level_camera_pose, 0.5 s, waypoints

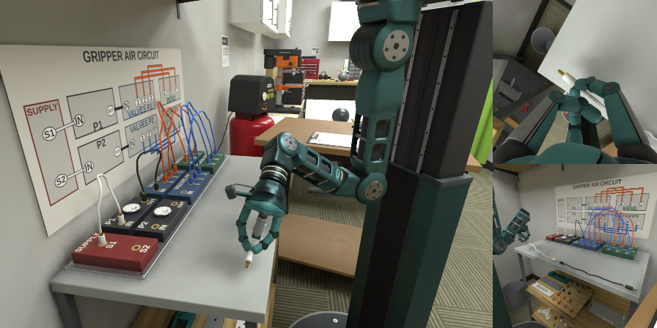R 13 413 543, -28 93 -23, 8 27 96, 15, tips 0 29 106, 8 5 149, -8 5 149. Base. Camera 1350, 0 36 93, 100 0 0
R503603386472593477508527596015t500500500i500500500m500500500 B500500500

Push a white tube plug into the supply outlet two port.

R494598395448583520505480598017i483490487m517490487
